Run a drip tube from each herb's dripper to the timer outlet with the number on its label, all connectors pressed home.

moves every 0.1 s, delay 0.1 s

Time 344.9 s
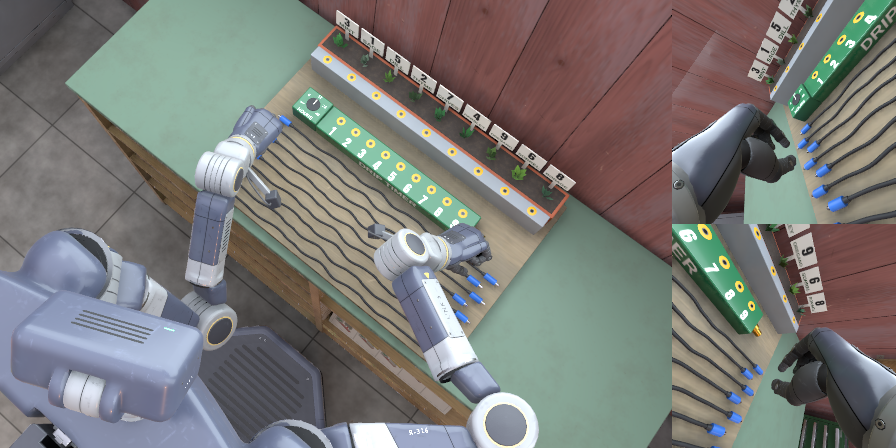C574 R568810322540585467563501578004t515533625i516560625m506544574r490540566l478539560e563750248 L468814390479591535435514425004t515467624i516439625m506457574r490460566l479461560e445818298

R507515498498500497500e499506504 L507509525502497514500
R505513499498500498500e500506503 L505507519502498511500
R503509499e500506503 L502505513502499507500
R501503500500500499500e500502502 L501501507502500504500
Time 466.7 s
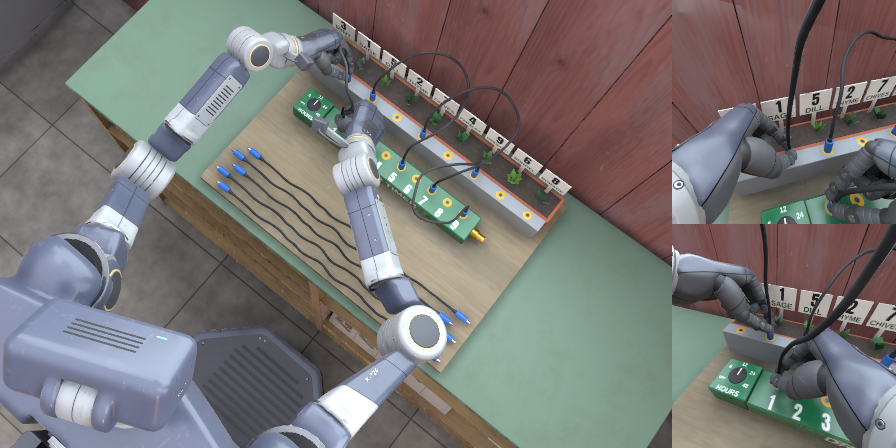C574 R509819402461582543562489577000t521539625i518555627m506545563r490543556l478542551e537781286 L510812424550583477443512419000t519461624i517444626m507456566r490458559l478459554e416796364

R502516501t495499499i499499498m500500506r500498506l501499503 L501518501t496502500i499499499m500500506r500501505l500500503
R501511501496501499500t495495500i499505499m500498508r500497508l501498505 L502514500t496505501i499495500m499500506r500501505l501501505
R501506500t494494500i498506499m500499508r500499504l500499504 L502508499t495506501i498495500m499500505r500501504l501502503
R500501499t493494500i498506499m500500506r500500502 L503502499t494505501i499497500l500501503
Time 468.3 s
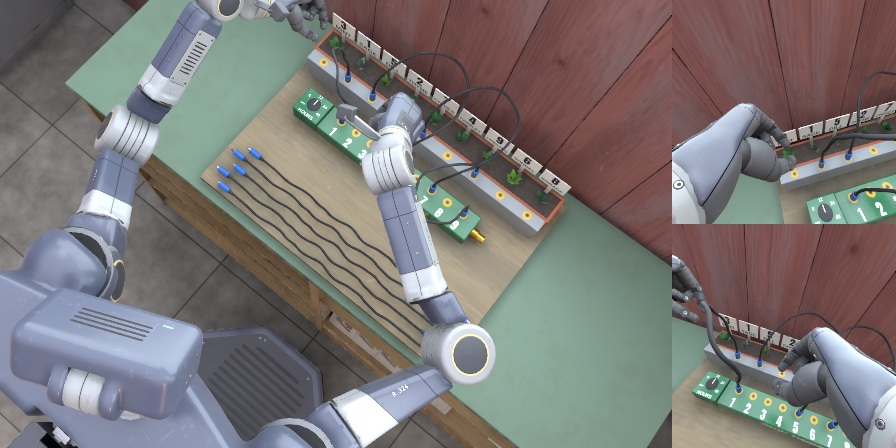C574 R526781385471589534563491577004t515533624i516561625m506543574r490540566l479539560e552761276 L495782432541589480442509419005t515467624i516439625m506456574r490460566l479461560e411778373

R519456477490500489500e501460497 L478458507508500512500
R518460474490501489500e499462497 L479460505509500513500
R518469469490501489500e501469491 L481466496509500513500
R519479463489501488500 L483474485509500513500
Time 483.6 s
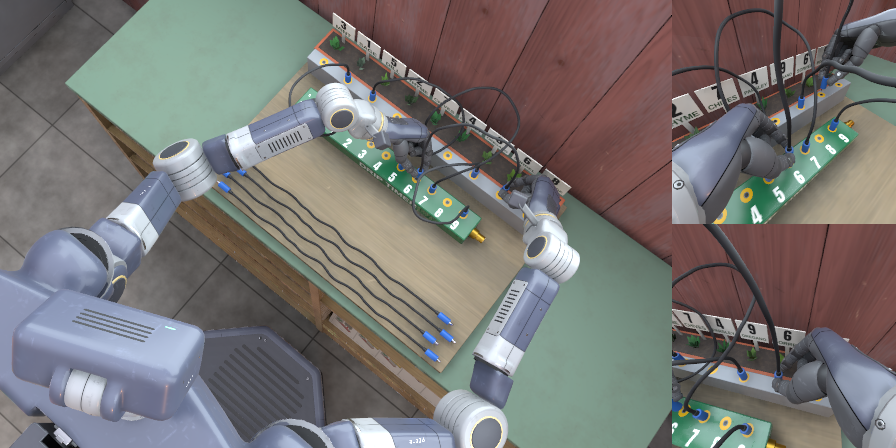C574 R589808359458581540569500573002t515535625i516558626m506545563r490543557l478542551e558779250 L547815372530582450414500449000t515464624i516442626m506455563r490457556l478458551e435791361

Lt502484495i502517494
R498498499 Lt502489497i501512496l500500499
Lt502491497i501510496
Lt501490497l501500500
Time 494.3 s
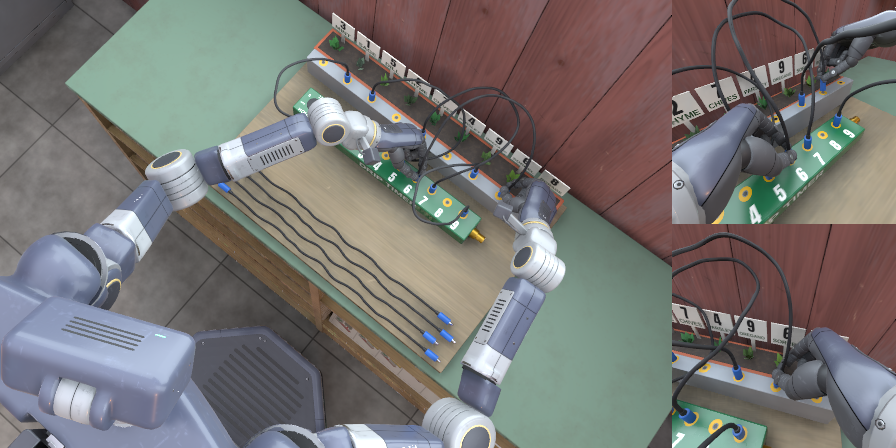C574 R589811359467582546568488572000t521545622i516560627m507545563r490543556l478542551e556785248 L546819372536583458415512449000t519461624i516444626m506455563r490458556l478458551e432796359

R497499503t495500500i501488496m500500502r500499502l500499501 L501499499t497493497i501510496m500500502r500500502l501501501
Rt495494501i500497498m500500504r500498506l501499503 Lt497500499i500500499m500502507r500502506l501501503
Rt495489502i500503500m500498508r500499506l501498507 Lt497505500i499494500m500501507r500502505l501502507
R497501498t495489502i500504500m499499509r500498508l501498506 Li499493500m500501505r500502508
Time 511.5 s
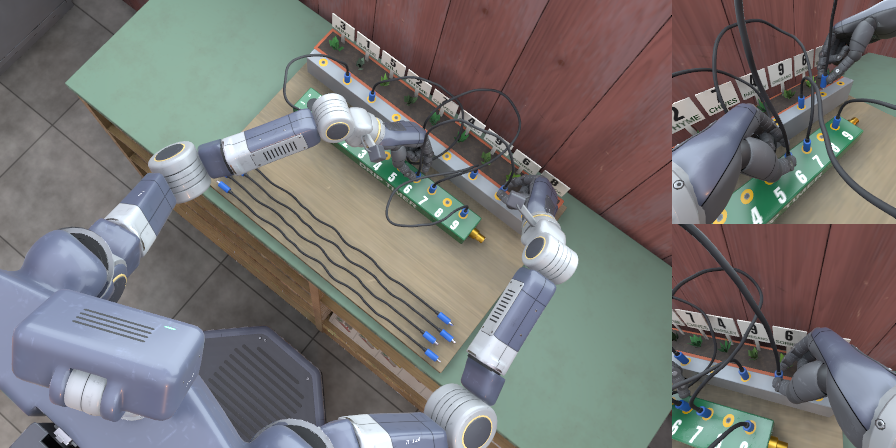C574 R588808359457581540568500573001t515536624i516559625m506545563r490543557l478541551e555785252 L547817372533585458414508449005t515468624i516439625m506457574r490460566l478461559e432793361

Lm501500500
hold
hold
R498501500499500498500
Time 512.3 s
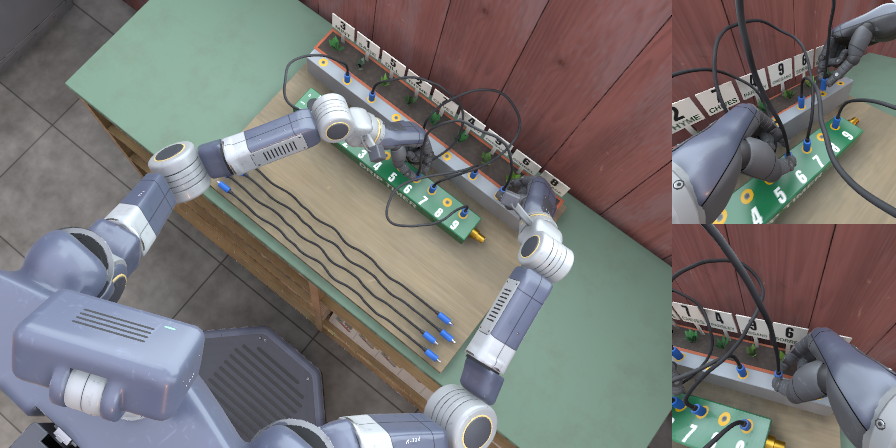C574 R588810359460584538568499573001t516536624i516559625m506545563r490543557l478541551e555785252 L547817372533585458414508449005t515468624i516439625m507456574r490460566l478461559e432793361

R499504500
R499503499
R499503499
R499503499t500509497i501491497
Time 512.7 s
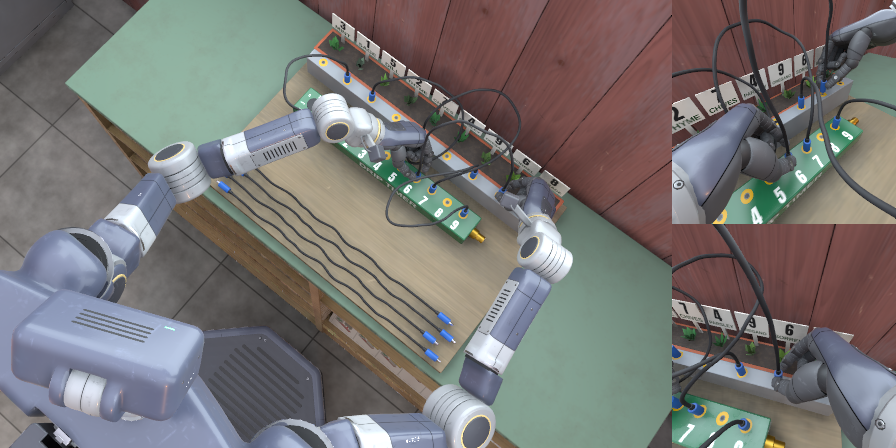C574 R588812359460584538568499573001t516536624i516559625m506545563r490543557l478541551e555786252 L546817372533585458414508449005t515468624i516439625m506456574r490460566l478461559e432793361

Rt500511496i501489496r500500499
Rt500512496i502487495l500501500
Rt500514495i502486494
Rt500516494i502484494m500500499
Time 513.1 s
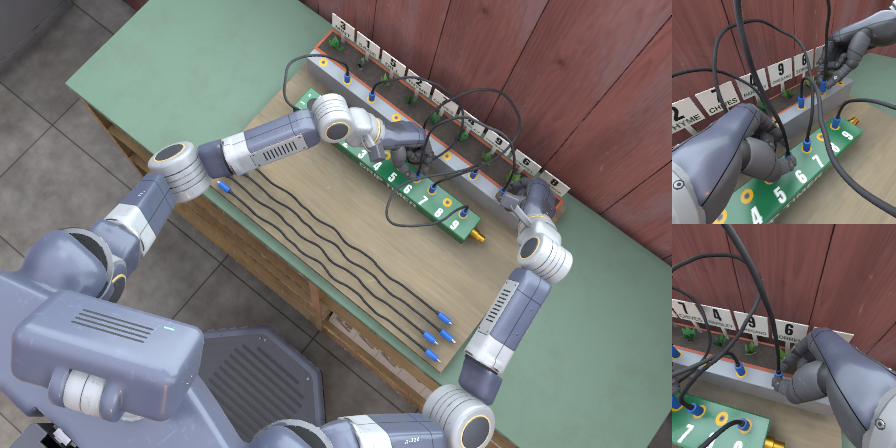C574 R588812359461584538568499573001t517536624i516559625m506545563r490543556l478542551e555786252 L546817372533585458414508449005t515468624i516439625m506456574r490460566l478461559e432793361

Ri502484494 Lm501500501
hold
hold
R498503499t500518493i503481492
R498505499t501526489i505474488
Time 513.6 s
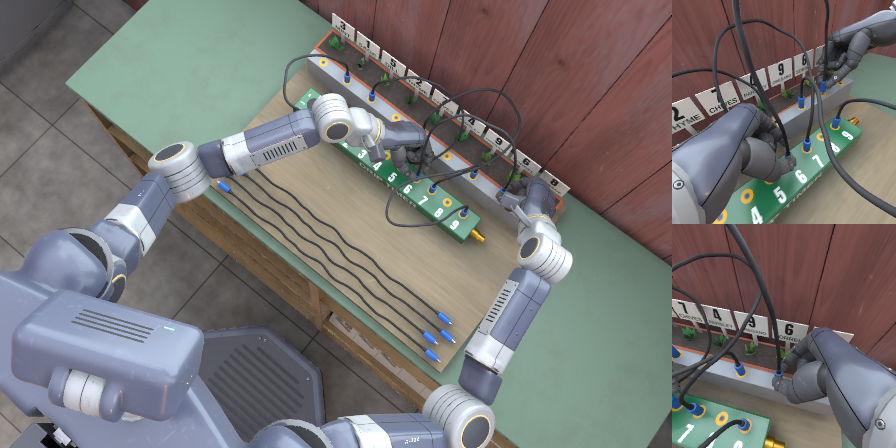C574 R588812359461584538568499573000t516537624i516559625m506545562r490543556l478542551e555786252 L546817372533585458414508449006t515468624i516438625m507456575r490460566l478461559e432793361

R499506498t501527488i505473487
R499507498 Lm499501500
R499509499i505473487
R499510499
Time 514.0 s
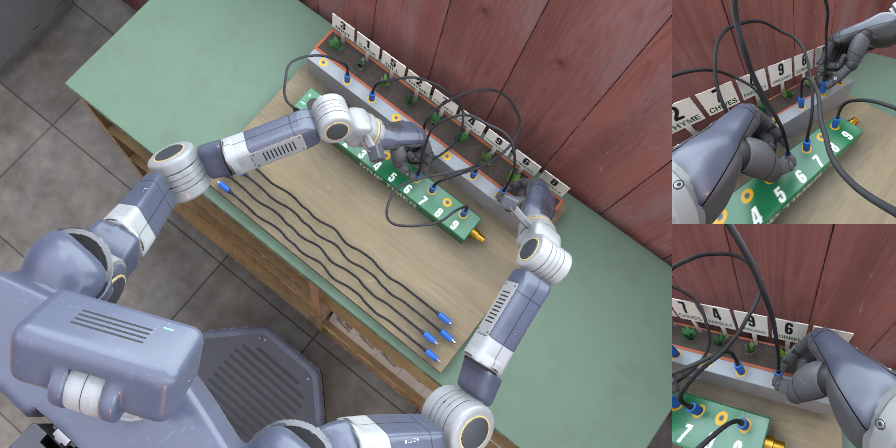C574 R588812359461583539568499573000t517537624i517558625m506545562r490543556l478542551e555786251 L546817372533585458414508449006t515468624i516438625m507456575r490460566l478461559e432793361

hold
hold
R498506499
R498504500
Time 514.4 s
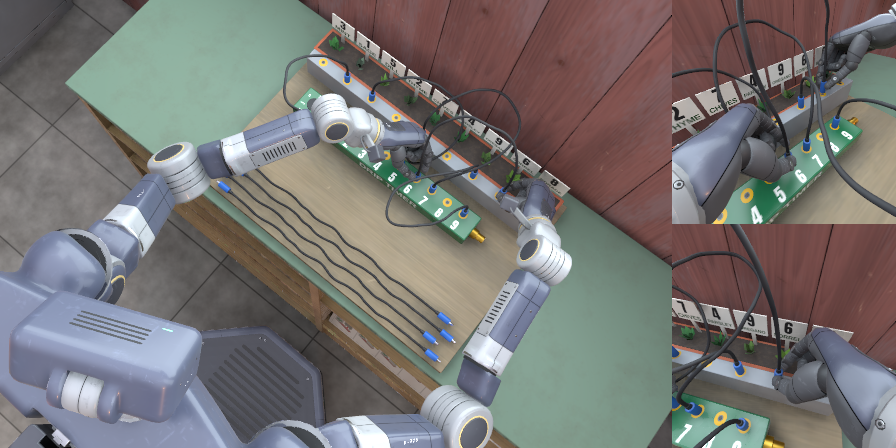C574 R588813359461583539568498573000t517538624i516559625m506545562r490543556l478542551e554787252 L546817372533585458414508449005t515468624i516439625m506457574r490460566l478461559e433793361

R498502500
R497500500 Lm500499500
hold
hold
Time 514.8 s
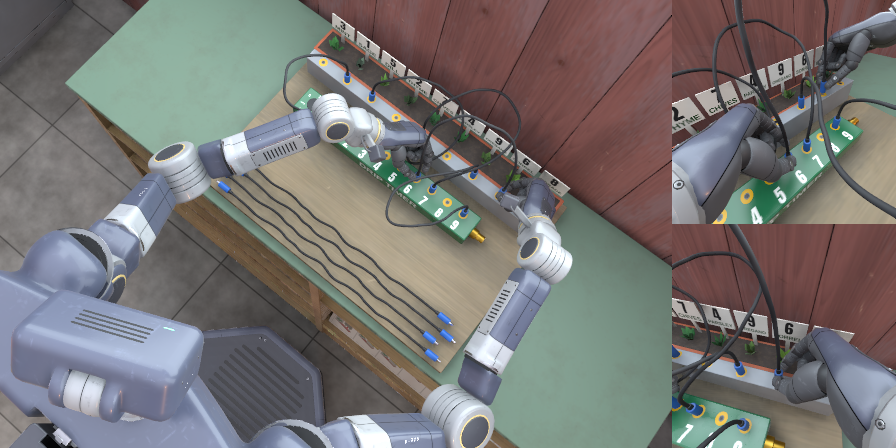C574 R588812359460584538568499573000t516537624i516558625m506545562r490543556l478542551e555786252 L547817372533585458414508449005t515468624i516439625m506457574r490460566l478461559e433793361

hold
R499503498
R499504498
R499506498 Lm500501500
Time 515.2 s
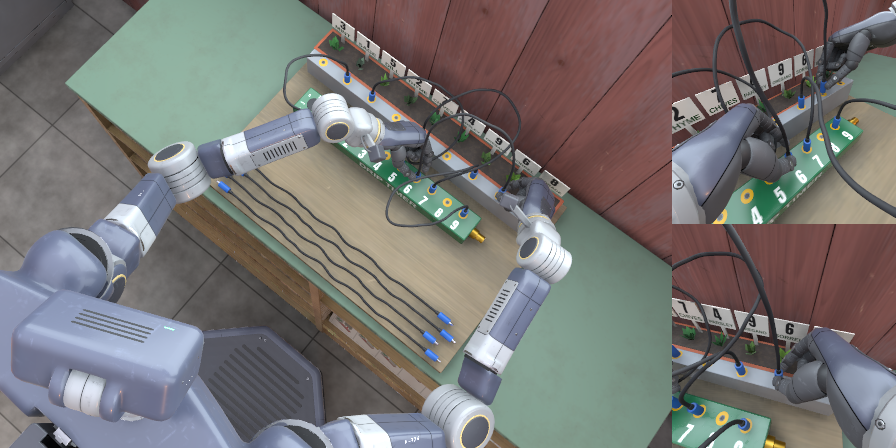C574 R588812359461584538568499573000t516538624i516558625m506545562r490543556l478542551e555786252 L546817372533585458414508449006t515468624i516439625m506456574r490460566l478461559e432793361

R499508499
R499510499
R499511498
hold
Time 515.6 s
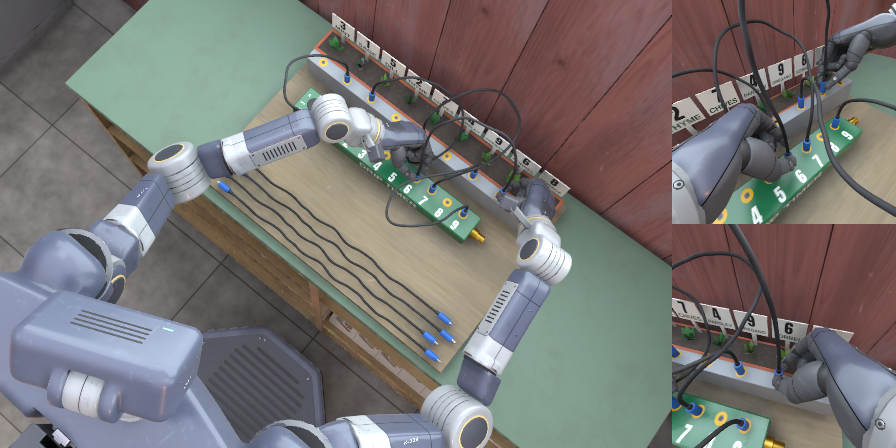C574 R588813359461583539568498573000t517538624i516558625m506545562r490543556l478542551e554787252 L546817372533585458414508449005t515468624i516439625m506457574r490460566l478461559e432793361

R498510499
R498507500t499526488i505472486
R497503500
R497501500
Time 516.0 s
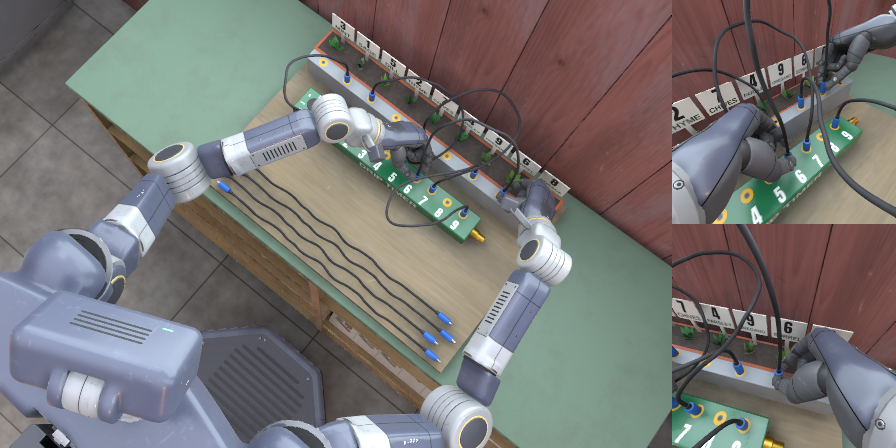C574 R588813359461583539568498573000t517538624i516558625m506545562r490543556l478542551e554787252 L546817372533585458414508449005t515468624i516439625m506457574r490460566l478461559e433793361

R498500500 Lm501500501
R498500500
hold
hold
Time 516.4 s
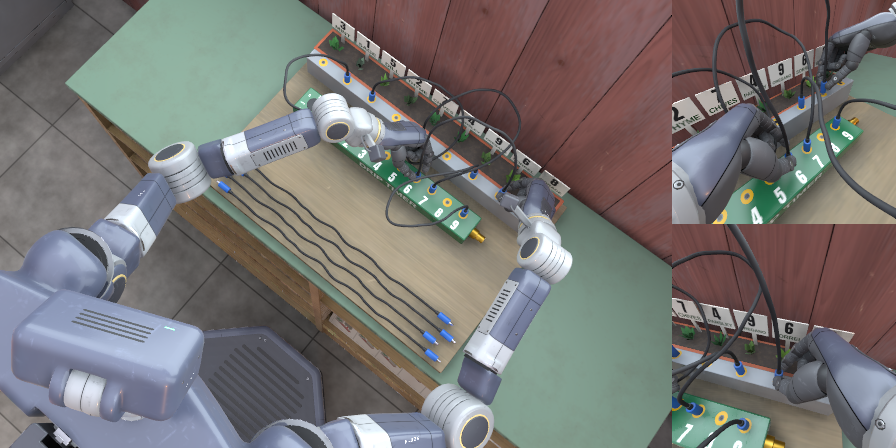C574 R588813359460584538568499573000t516538624i516558625m506545562r490543556l478542551e554786252 L547817372533585458414508449005t515468624i516439625m507457574r490460566l478461559e432793361

hold
Rt501523490i505474488
Rt500511496i502488496
Rt500499500i501500500 Lm499500500
Rt500498500i500502500
hold
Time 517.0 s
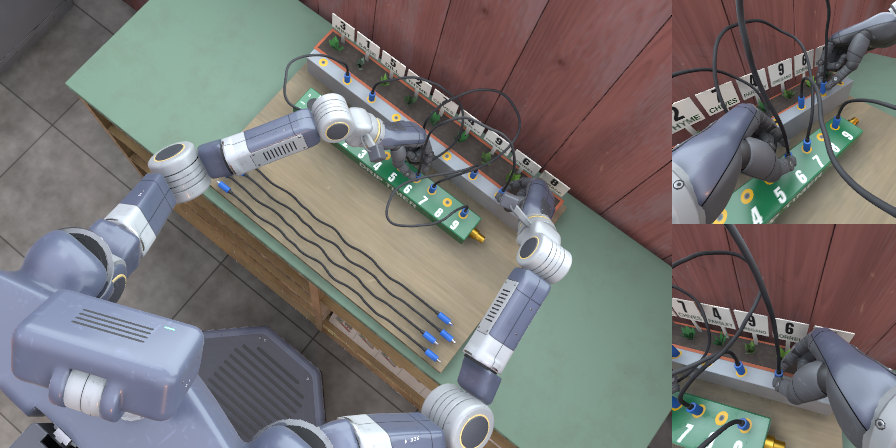C574 R588812359460584538568499573002t516536624i516560625m506545562r490543556l478542551e554786252 L547817372533585458414508449005t515468624i516439625m507456574r490460566l478461559e432793361

hold
hold
R497494499502500498500e501499497
R496488500506500495500e501502492
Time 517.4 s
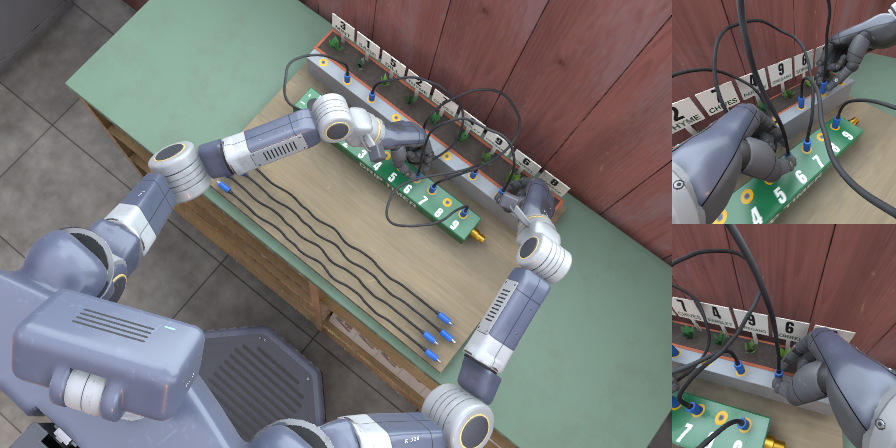C574 R588813359461584538568499573003t515535624i516561625m506545562r490543556l478542551e554786252 L547817372533585458414508449005t515468624i516439625m506456574r490460566l478461559e432793361

R496489500505500495500
hold
Rt500498500i500499500m500499505r500498503l501498502
Ri500500501m500499504r500497504l500499503
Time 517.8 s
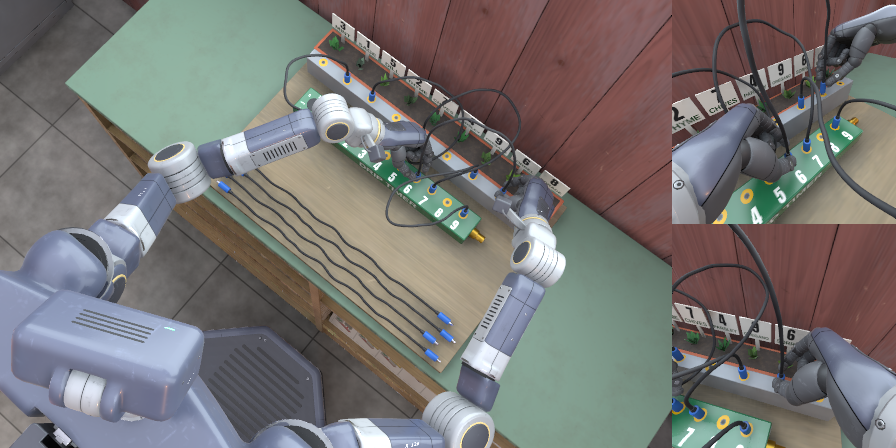C574 R587809359465584542568492573003t515535624i516561625m506545562r490543556l478542551e555787249 L546817372533585458414508449005t515468624i516439625m506456574r490460566l478461559e432793361

Rm500499508r500498506l501498505
R500499500m500500505l500499503
R501498501i500497500m500500507r500500506l501499505
R501498501t500503501i501493500l500499504
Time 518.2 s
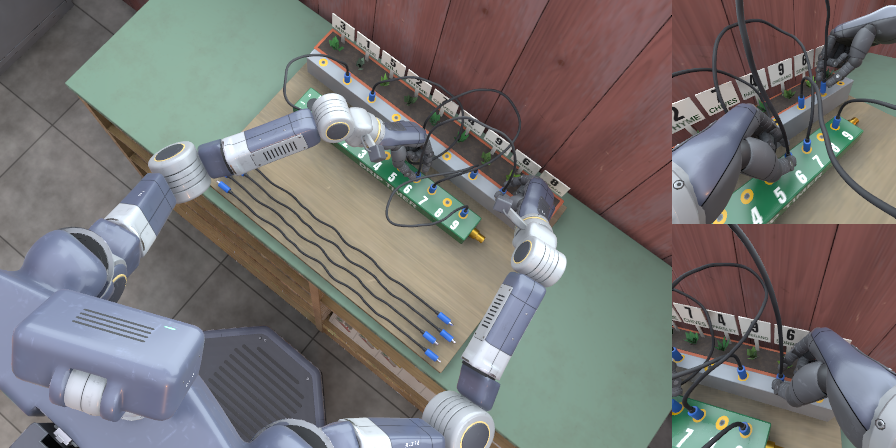C574 R588810359465584542568492573004t515533624i516561626m506544570r490540562l478540556e555787249 L547817372533585458414508449005t515468624i516439625m506456574r490460566l478461559e432793361

hold
Rt500504500i501493499
Rt500501499
R498500499t500506498i501492498m500500499r500500499l501500499
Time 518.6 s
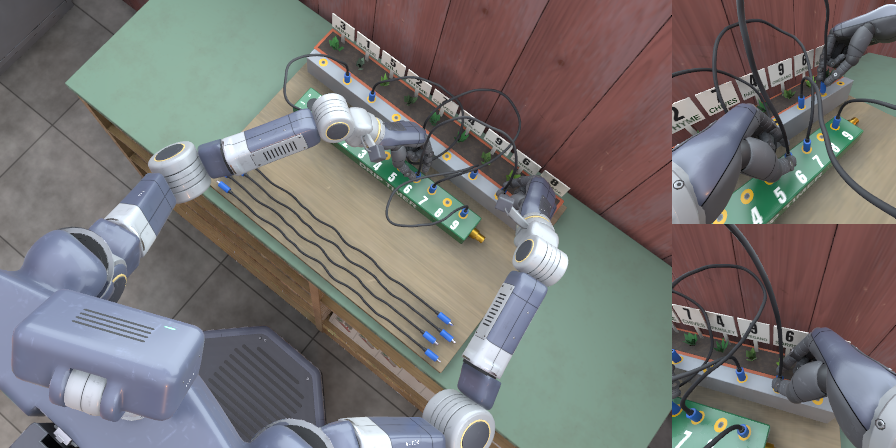C574 R588809360465584542568492573000t515535625i517555626m506544574r490540566l478539560e555787250 L547817372533585458414508449005t515468624i516439625m506456574r490460566l478461559e432793361

Rt500508498i501491497m500500497r500500497l501500497
R498502498
R498504498i501492497m500500497r500500497l501500497
R498506498t500509498i501491497m500500497r500500497l501500497
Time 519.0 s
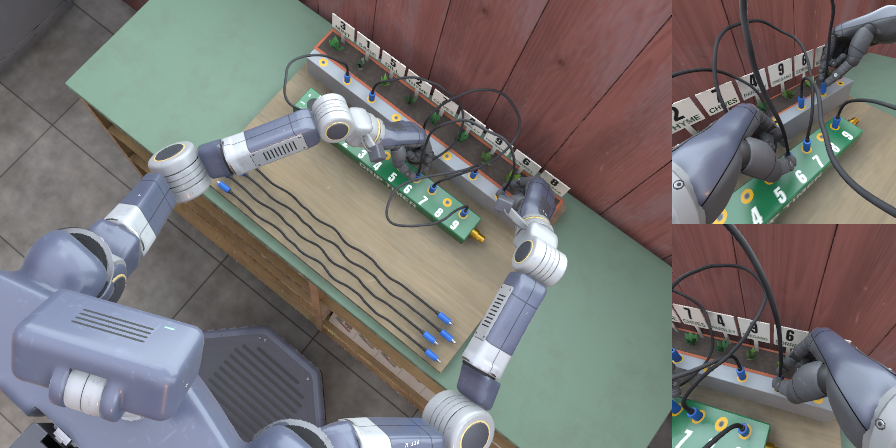C574 R588810359465584542568492573000t516536624i517553626m506544571r490540563l479539557e555787249 L546817372533585458414508449005t515468624i516439625m506456574r490460566l478461559e432793361

R498508498500500500500t500510497i501490496m500500497
R499508498t501511497i502489496m500500497r500500497l500500498
Rt500512496i502487495m500500497r500500497l500501498
R499508499m500500497
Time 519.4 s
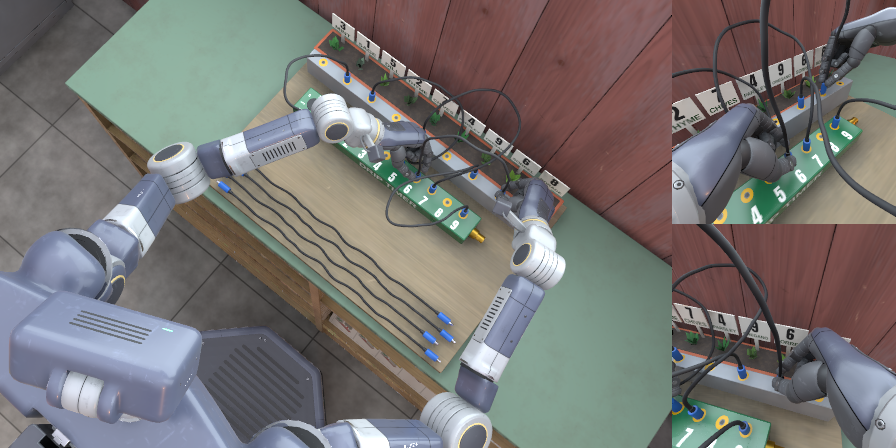C574 R587810359465583543568491573000t516536625i517553626m506544568r490540560l479539554e554788249 L546817372533585458414508449006t515468624i516439625m506456574r490460566l478461559e432793361

Rm500500497r500501498l500501498
Rm500500497r500501498
hold
hold
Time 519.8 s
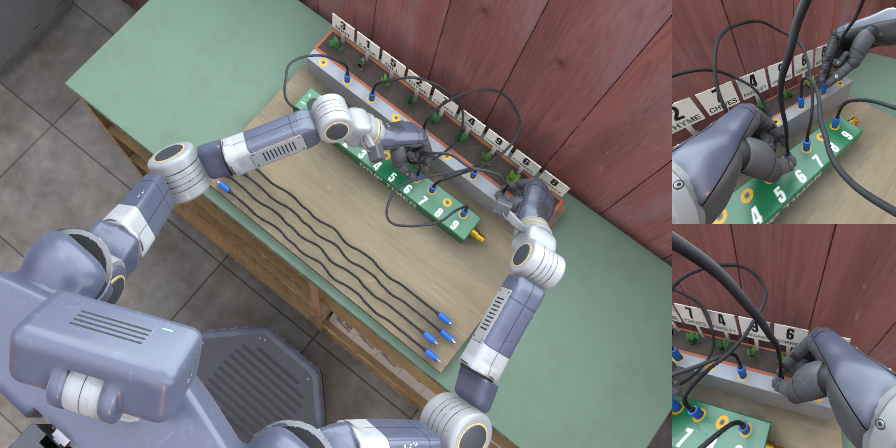C574 R587810359465583543568491573000t516536624i516552625m506544564r491541557l479540552e554788249 L546817372533585458414508449005t515468624i516439625m506456574r490460566l478461559e433793361

Rt500513496m500501499r499501499l500501499 Lm500501500
hold
R500508500
R500510500r500502499l500501500
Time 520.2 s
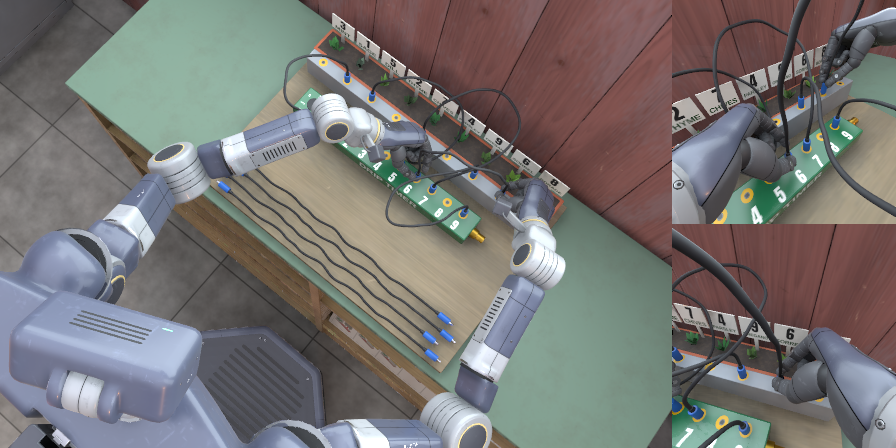C574 R587810359465583544568491573000t516536624i516552625m506545563r490542557l478541551e554788249 L546817372533585458414508449005t515468624i516439625m506457574r490460566l478461559e433793361

R500513499
R499516498
R499519498
R500521498 Lm500499500
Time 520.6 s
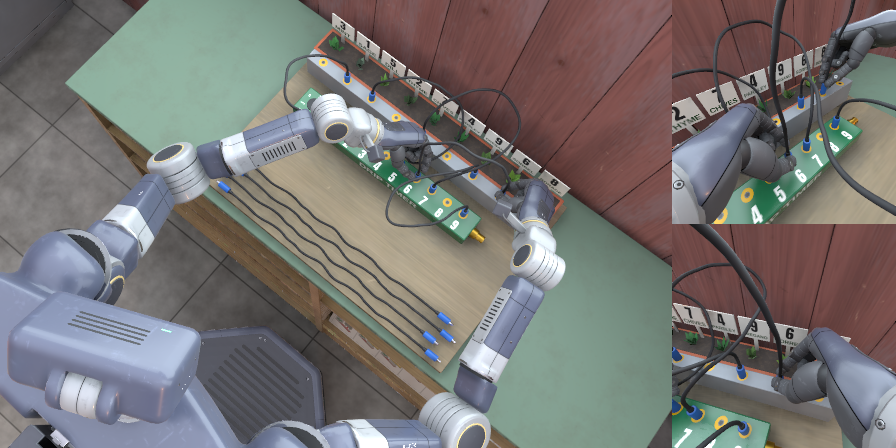C574 R588810359465583544568490572000t517536625i516552625m506545563r490543556l478542551e554789249 L546817372533585458414508449005t515468624i516439625m506457574r490460566l478461559e433793361

R500524498t499508498i501493498m500500501r500499501l500500501
R499526499m500500502r500499502l501499502
R499526499m500499503r500499502
R499522498
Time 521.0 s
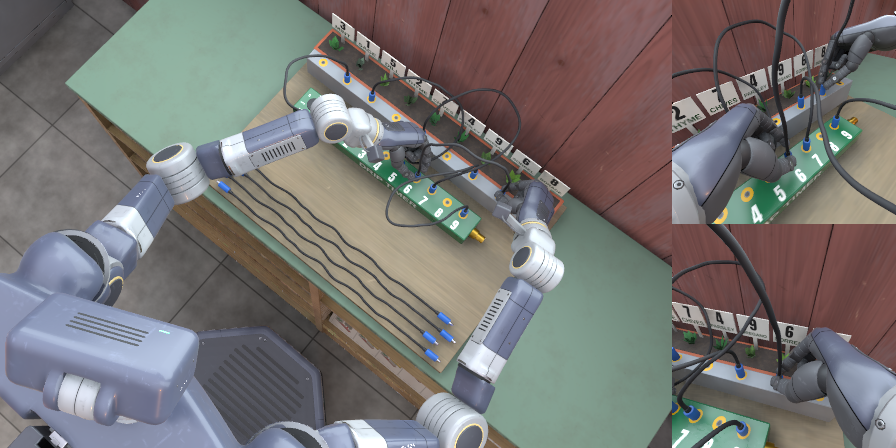C574 R588812359466582545568489572000t519536625i516554626m506545564r490542557l478541552e553790249 L546817372533585458414508449006t515468624i516439625m506456574r490460566l478461559e433793361

hold
Ri501491497m500500501r500500501l500500501 Lm500501500
hold
hold
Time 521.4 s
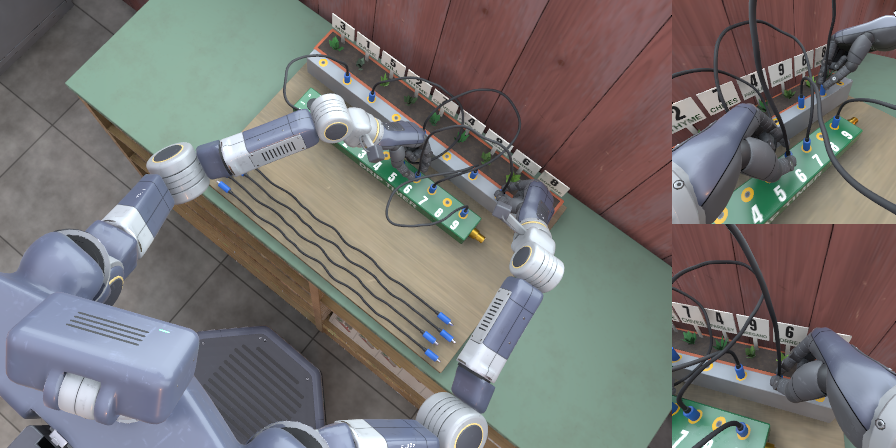C574 R588812359466582545568489572000t519536625i517553626m506544566r490542559l479541553e553790249 L546817372533585458414508449006t515468624i516439625m506456574r490460566l478461559e433793361

hold
hold
hold
hold
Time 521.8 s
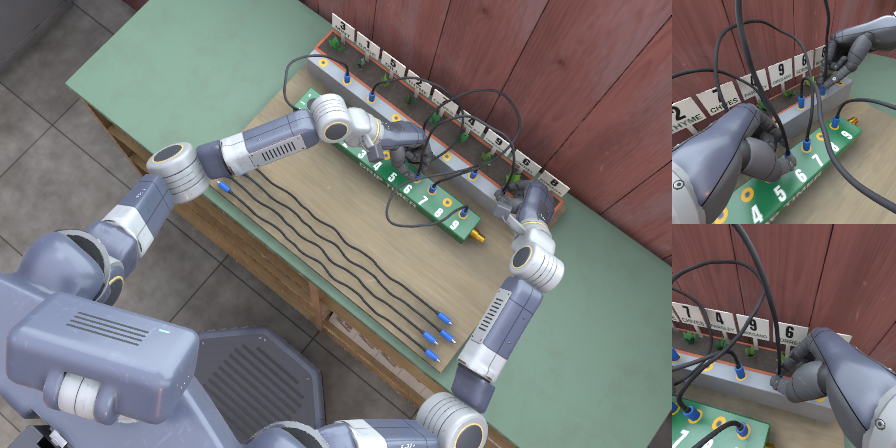C574 R588812359466582545568489572000t519536625i517553626m506544566r490542559l478541554e553790249 L546817372533585458414508449005t515468624i516439625m506457574r490460566l478461559e433793361

R499520498i501492497m500500501r500499501l501499501 L500498502i500501500
R499517498t496503499i500498499m500500504r500500502l500500502 L498493504
R499513499t496499499i499505499m500500506r500500502l500500503 L496485507
R498509499t496497500i499507500m500500506r500500502l500500503 L493477510
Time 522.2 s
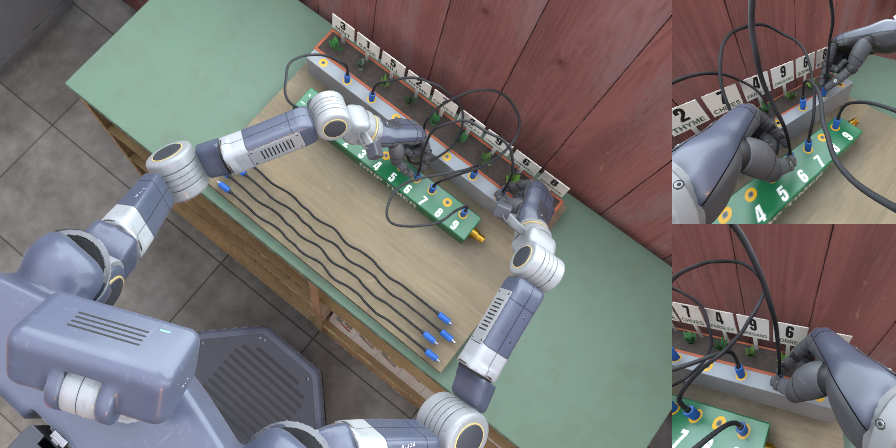C574 R588812359465582545568490572000t519536625i517554626m506544569r490542560l479540555e553789249 L545814373533585458414508449005t515468624i516439625m506457574r490460566l478461559e432793361

R499504500t496497500i499508500m500500504r500500502l500500503 L489469514501499501500
R500496500t495498500i499505500 L486463516502499502500
R501485497i500502500r500500502l500500501 L483458518502500502500e496476514
R503481493500500499500t498501499i500499500r500500502l500499501 L481456518502500502500e496473514
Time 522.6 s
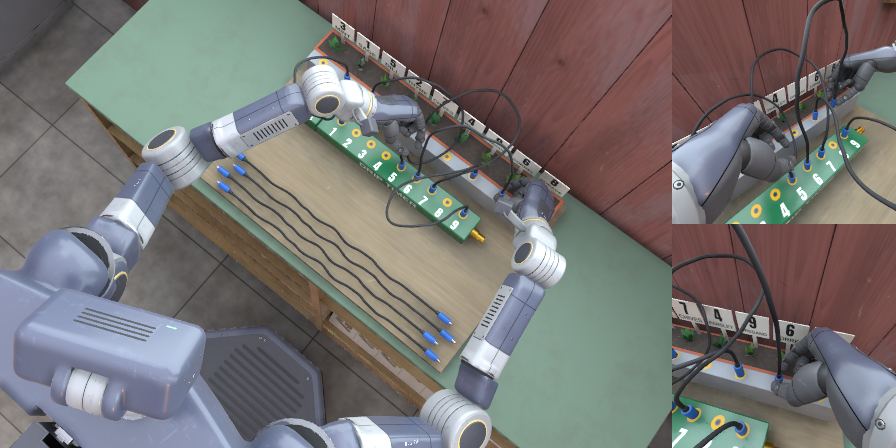C574 R588812359465583542568492573007t514531625i515562626m507544574r490542563l478540558e554789250 L541801380532586460415508448005t515468624i516439625m506457574r490460566l478461559e431787365

R507474488t500501500i500499500 L481457519504499503500e498471513
R511468484499500499500t501501500i500499500r500499501 L483457519505499504500
R514462481498500498500r500499501l501499501e511478494 L484458519506498506500
R516457478497500497500e512473493 L484458518508497508500
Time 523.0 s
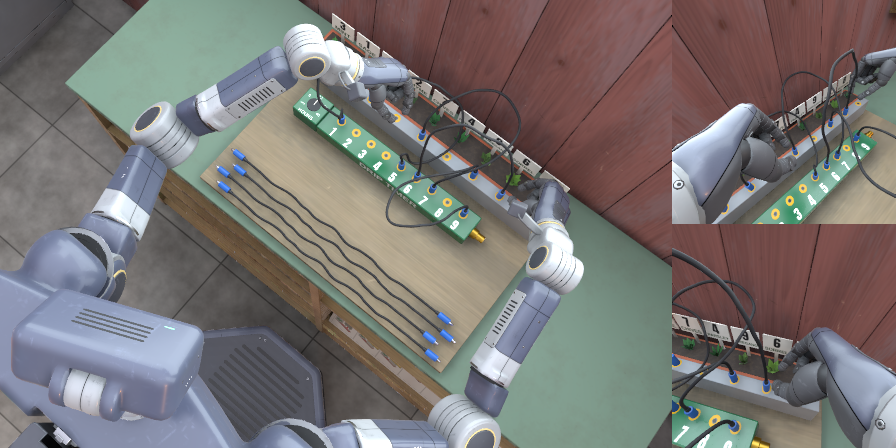C574 R593800354466584542568492573005t514532624i516561626m507544574r490541565l478539559e556784247 L533781389528590466415506447005t515468624i516439625m506457574r490460566l478461559e429775371

R517454477496500496500r500499501e512469495 L484457517510497509500
R517453477494500494500 L483458516510497510500
R516453477492500492500 L478465512511497511500
R515454478490500490500 L472472507511497510500
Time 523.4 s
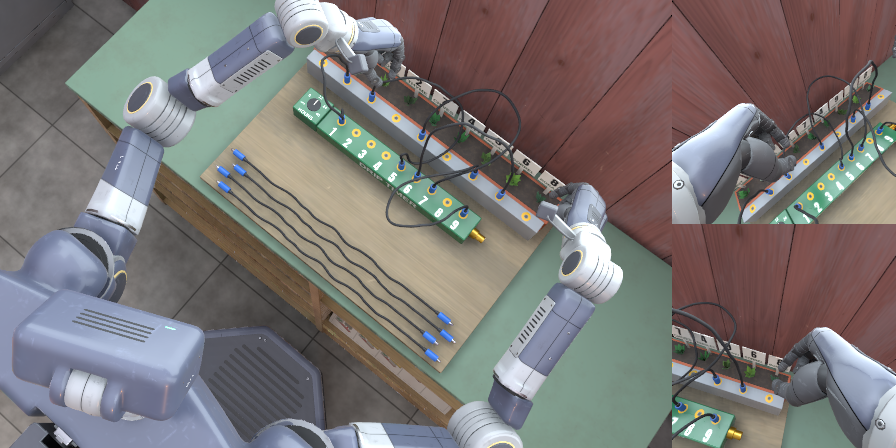C574 R601780344473590535568492573005t515533624i516561626m507544574r490540566l479539560e562771244 L525763397516597481417502444005t515468624i516439625m506457574r490460566l478461559e431757374

R512455478489500488500 L465482501511496510500
R506458478488500487500e503460500 L460490494511496510500e477488505
R494467477488500487500e503469493 L455496490510497510500e472493505
R481477477488500487500e501479487 L454501487510497511500e472495504
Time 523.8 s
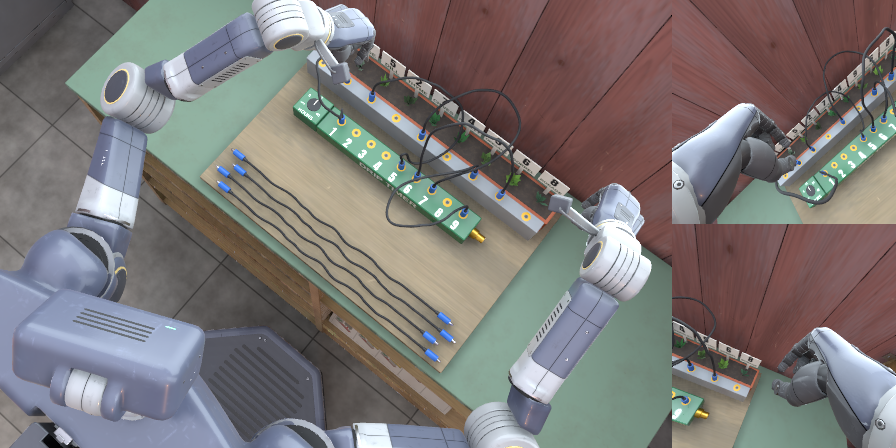C574 R606761333490598519566492574005t515533624i516561626m507544574r490540566l479539560e564754243 L509756397501600498420500439005t515468624i516440625m506457574r490460566l478461559e424749376

R469488476488500488500e500488481 L455508487510497511500
R459497476488500488500e500492481 L458514488510497510500
R455508477488500488500e500496484 L461522490510497511500
R455516479488500488500e499495486 L463528491510497511500
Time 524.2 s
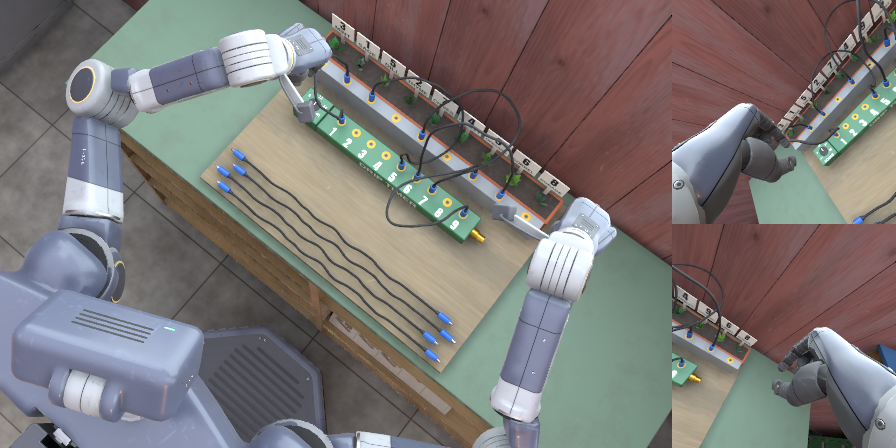C574 R592757322510600501565493576005t515533624i516561626m507544574r490540566l479539560e564748235 L489761393485598514424498435005t515468624i516440625m506457574r490460566l478461559e410748378

R458526481488500488500 L464532491510497510500
R461533482487500488500 L465533492510497510500e474504498
R463537484487500489500 L467534492510496511500e476492497
R465541485488500489500 L469537491511496511500e482497498
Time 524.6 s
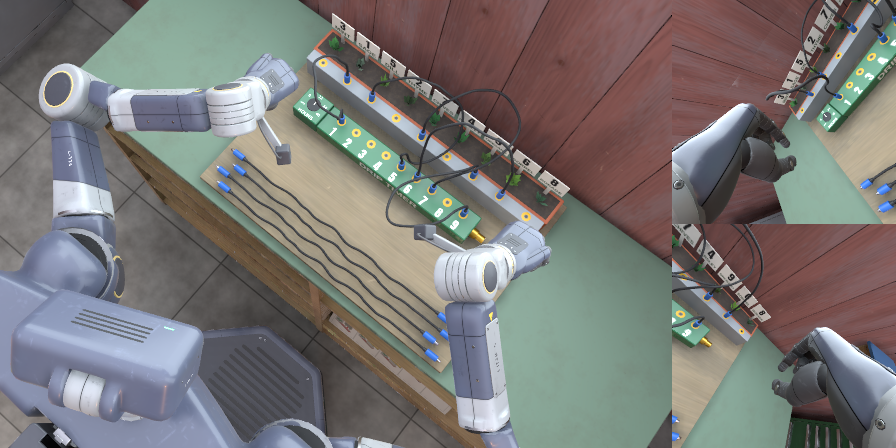C574 R575769313529594482564495577005t515533624i516561626m507544574r490540566l479539560e564747229 L473775390469591528428497431005t515468624i516440625m506457574r490460566l478461559e399751377

R469544486488500488500 L475540492511497510500e492506499
R472546488488500488500 L480543492510497510500e501509501
R477550490488500488500 L484546492510497511500
R482551492488500488500e498505535 L487546492510497510500
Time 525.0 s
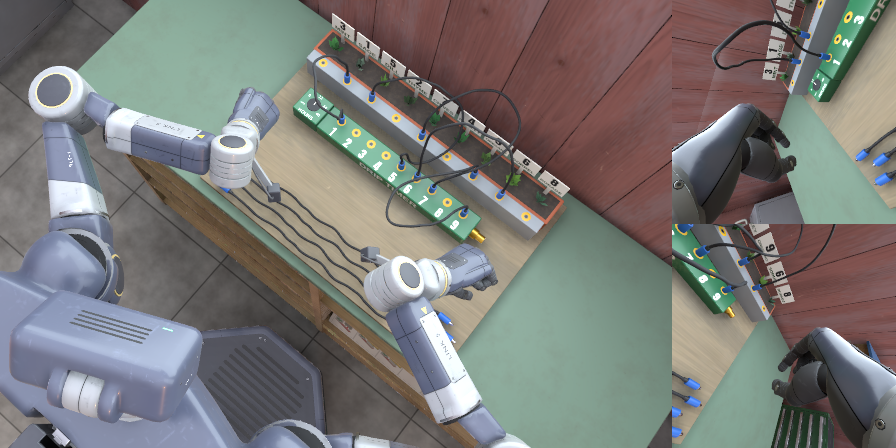C574 R563789307545583466563497577005t515533624i516561626m507544574r490540566l479539560e564748235 L462793387454579540432497427005t515468624i516440625m506457574r490460566l478461559e394752376

R485552492489500489500e495503539 L490547493509497509500
R488550493490500490500e495511537 L491545494509497508500
R491548494491500491500 L493542495507497507500
R493544496493500493500 L496539496505498506500
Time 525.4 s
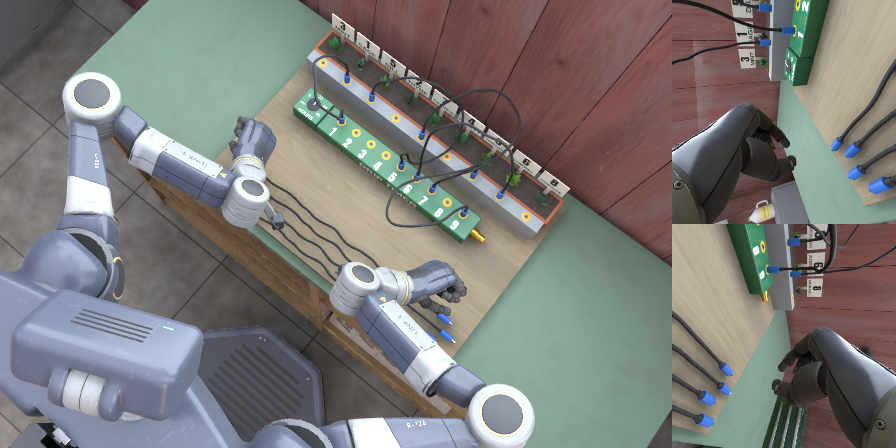C574 R558811304558567454563499578005t515533624i516561626m507544574r490540566l479539560e563751251 L457813385442565548435499424005t515468624i516440625m506457574r490460566l478461559e402759377

R496537497495500495500 L498533497504499504500e516516498
R498529498497500497500 L499526498503500502500
R499520499498500498500e496510509 L499517499
R499513499e497506506 L499511499500500501500
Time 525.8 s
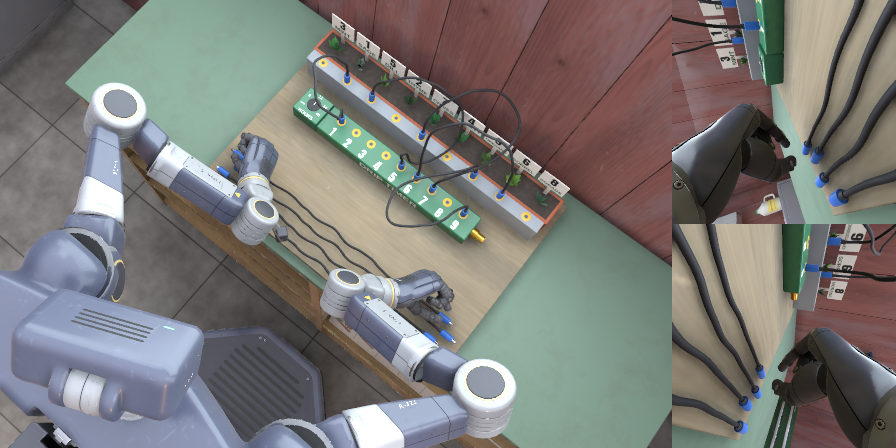C574 R557826303563559449563500578005t515533624i516561626m507544574r490540566l479539560e560762259 L456827385438559551437500423005t515468624i516440625m506457574r490460566l478461559e409767376

Re499502502 L500505499
L500501499
hold
hold
hold
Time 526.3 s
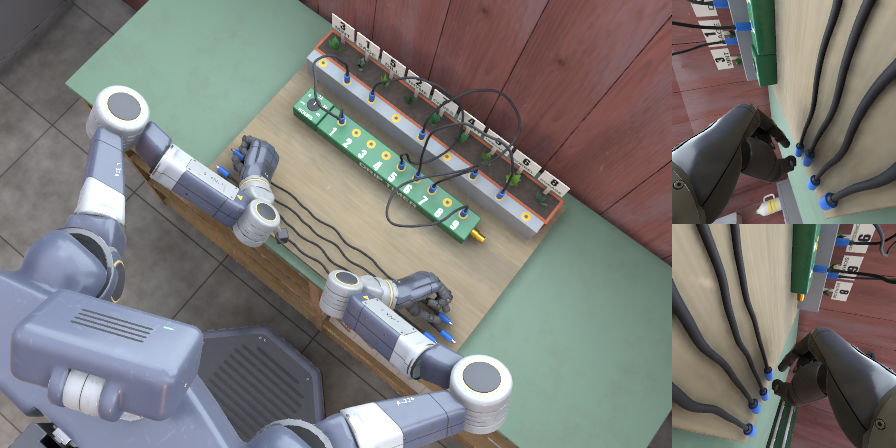C574 R557829303563559449563500578005t515533624i516561626m507544574r490540566l479539560e559763261 L456829385437559551437499423005t515468624i516440625m506457574r490460566l478461559e410769376

hold
hold
R500500499
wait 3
R500501500 L497502501501499500500
R501503500 L494505504
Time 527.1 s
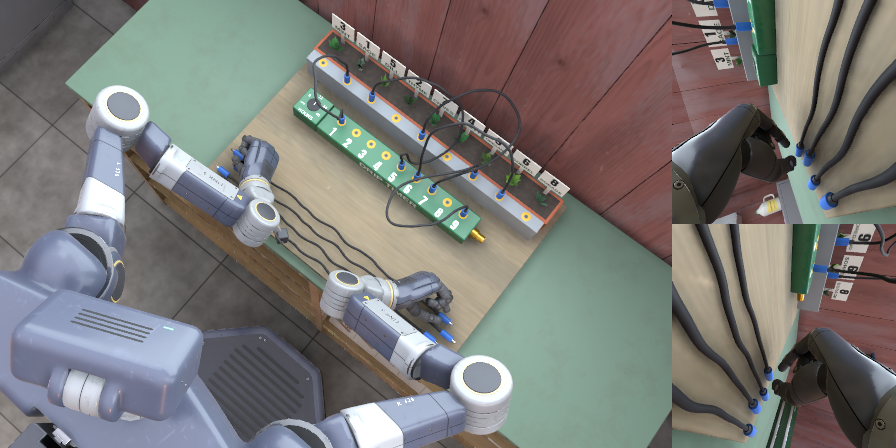C574 R557829303563559449563500578005t515533624i516561626m507544574r490540566l479539560e559763261 L456829385437559551437500423005t515468624i516440625m506457574r490460566l478461559e410769376

R500505500 L494508504500500500500
R500506499 L496509503
R500506499 L499507502500503500500
R500505499 L502504501500506500500
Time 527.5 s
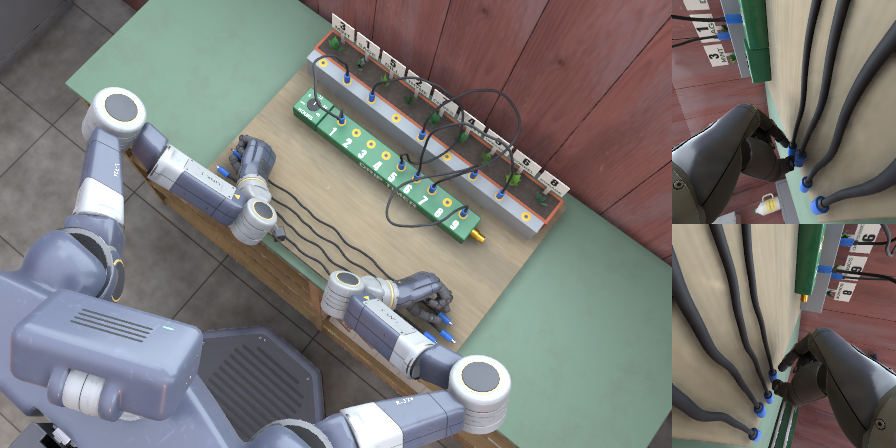C574 R557831303563559449563500578005t515533624i516561626m507544574r490540566l479539560e559764261 L454832387437559551437500423005t515468624i516440625m506457574r490460566l478461559e408770376

R500505499 L505502498
R500504499 L506501496t501499500
R500503500500499500500 L505502496
R499502500 L503502496
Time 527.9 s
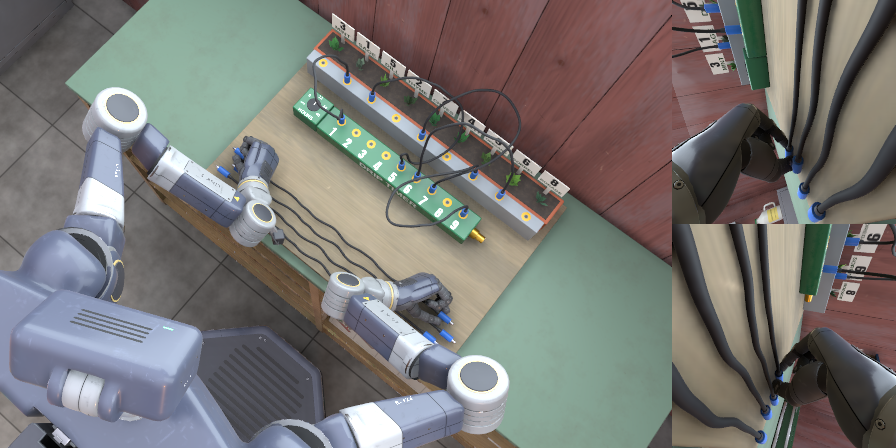C574 R557833303563559449563500578005t515533624i516561626m507544574r490540566l479539560e559766261 L456833386439558554433500426004t514467624i515440625m506457574r490460566l478461559e408770376

L502502497t502500500i500499500
Lt502500500
hold
Rt501504500i501496500 Lt501496500i500504500
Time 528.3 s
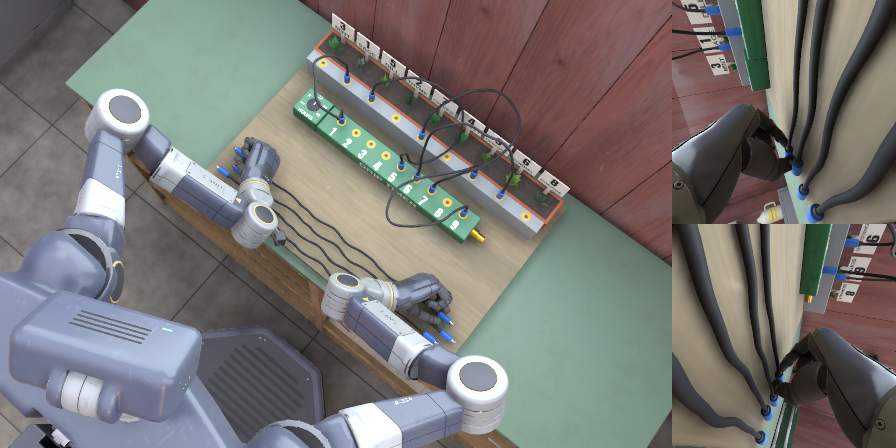C574 R557833303564558450562499578005t515533624i515561626m507544574r490540566l479539560e559766261 L457833386439558554433500425004t515467624i515439625m506457574r490460566l478461559e409770376

Rt501505500i501495500 Lt500495500
Ri501494500 Li500505500
Rt501502499i501496499 Lt501497499i501503499
R500502499t501506498i502492497m500500499r500500499l500501499 Lt501493497i501507497m500500498r500500498l500500499
